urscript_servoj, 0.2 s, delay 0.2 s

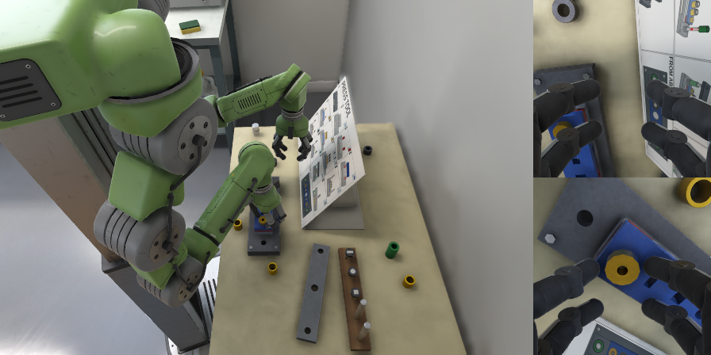R joints -39 -40 28 115 135 124 66, 253 -67 84, 7 2 -100, -32 95 0, 32, tips 18 -24 147, 18 24 147, -18 23 146, -18 -24 147. L joints -20 -26 52 87 119 149 -70, 389 85 149, 0 0 -100, 88 -48 0, 33, tips 19 25 147, 18 -24 146, -18 -24 147, -18 24 146. Torso joints 834. Base. Camera 113 -603 927, 17 62 -77, 94 -32 -5
servoj([-0.6763, -0.6950, 0.4940, 2.0070, 2.3639, 2.1618, 1.1588]) # right
rq_move(190) # right
set_thumb([0.018, -0.024, 0.147]) # right
set_index([0.018, 0.024, 0.147]) # right
set_middle([-0.018, 0.023, 0.146]) # right
set_ring([-0.018, -0.024, 0.147]) # right
servoj([-0.3474, -0.4502, 0.9079, 1.5179, 2.0772, 2.6052, -1.2154]) # left
rq_move(188) # left
set_thumb([0.019, 0.025, 0.147]) # left
set_index([0.018, -0.024, 0.146]) # left
set_middle([-0.018, -0.024, 0.147]) # left
set_ring([-0.018, 0.024, 0.146]) # left
set_torso([0.834])
set_base([0.000, 0.000, 0.0000])

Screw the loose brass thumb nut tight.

servoj([-0.6733, -0.7484, 0.5872, 1.9448, 2.4396, 2.1433, 0.2326]) # right
set_thumb([0.018, -0.024, 0.146]) # right
servoj([-0.3474, -0.4481, 0.9035, 1.5195, 2.0789, 2.6041, -1.2145]) # left
set_middle([-0.018, -0.024, 0.146]) # left
set_base([0.000, 0.000, -0.0001])
